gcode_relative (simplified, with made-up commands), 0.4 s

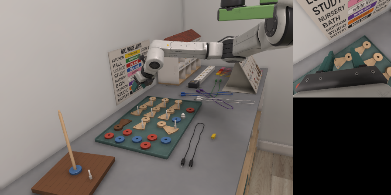R 957 -189 143, 64 -25 -72, -37 -93 0, 52. Base. Camera 351 672 509, 51 -77 -38, -85 -51 -10

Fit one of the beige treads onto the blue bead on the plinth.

G91 G1 X3.8 Y-21.3 Z-47.6 A0.0 B-0.4 C-3.0 S51.8
